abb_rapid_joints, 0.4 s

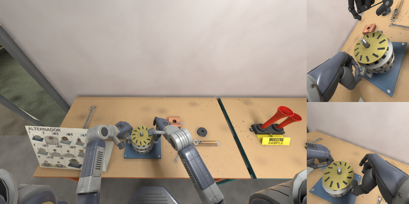R joints -14 -5 -13 110 -1 -59 33, 419 -1 197, 5 40 -91, 100 1 6, 33, tips 16 14 110, 15 80 110, 7 43 74, -10 40 66, -21 39 59. L joints -2 -3 7 99 26 -68 -45, 426 156 120, 1 1 -100, -80 59 -1, 0, tips 17 -42 104, 19 -52 107, 7 -45 63, -10 -43 56, -22 -42 51. Torso joints 803. Base. Head 0 50. Camera 111 1 809, 64 0 -77, 0 -100 0
T_ROB_R: MoveAbsJ [-13.6,-4.6,-13.1,109.9,-0.5,-59.4,33.1], vmax, fine, tool0;
T_ROB_R: g_MoveTo 33.2;
T_ROB_R: Set_thumb [15.6,13.6,109.5];
T_ROB_R: Set_index [15.2,80.1,110.2];
T_ROB_R: Set_middle [6.5,43.3,74.0];
T_ROB_R: Set_ring [-9.6,40.4,65.9];
T_ROB_R: Set_little [-21.5,39.0,59.4];
T_ROB_L: MoveAbsJ [-2.1,-3.2,7.1,99.5,25.5,-68.1,-45.2], vmax, fine, tool0;
T_ROB_L: g_MoveTo 0.0;
T_ROB_L: Set_thumb [16.7,-41.5,104.5];
T_ROB_L: Set_index [19.2,-51.6,106.9];
T_ROB_L: Set_middle [6.8,-44.8,62.7];
T_ROB_L: Set_ring [-10.2,-43.1,56.4];
T_ROB_L: Set_little [-22.3,-41.5,51.2];
Set_torso [802.6];
Set_base [0.0,0.0,0.0];
Set_head [0.1,49.9];

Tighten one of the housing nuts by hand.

T_ROB_R: MoveAbsJ [-13.5,-4.5,-13.1,109.8,-0.5,-59.4,33.1], vmax, fine, tool0;
T_ROB_R: Set_thumb [16.3,13.1,109.3];
T_ROB_R: Set_index [14.9,80.0,110.2];
T_ROB_R: Set_middle [6.6,43.3,74.1];
T_ROB_R: Set_ring [-9.6,40.4,66.1];
T_ROB_R: Set_little [-21.2,39.0,59.8];
T_ROB_L: MoveAbsJ [-2.3,-3.8,6.9,99.6,25.8,-67.9,-45.6], vmax, fine, tool0;
T_ROB_L: g_MoveTo 8.6;
T_ROB_L: Set_thumb [17.7,-30.4,106.0];
T_ROB_L: Set_index [17.9,-65.7,108.6];
T_ROB_L: Set_middle [5.8,-43.3,72.8];
T_ROB_L: Set_ring [-10.1,-41.2,61.7];
T_ROB_L: Set_little [-21.4,-39.4,58.3];
